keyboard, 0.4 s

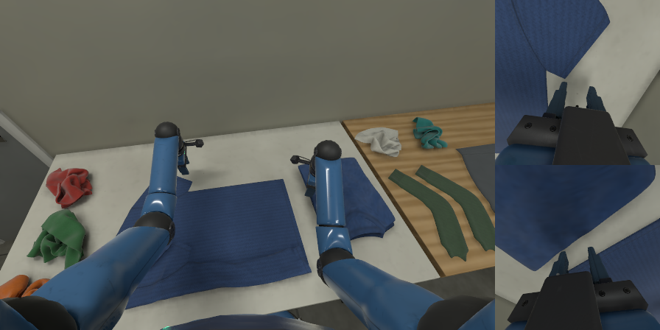R 241 721 448, 0 100 5, -32 4 -95, 40. L -259 721 553, 1 99 13, -11 -13 98, 40. Base. Head 0 52. Camera 1625, 0 79 62, 100 0 0

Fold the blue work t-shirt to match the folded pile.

R> a37 r2 w27 k1 q10 l1 L> a45 r2 w5 k3 e10 j1
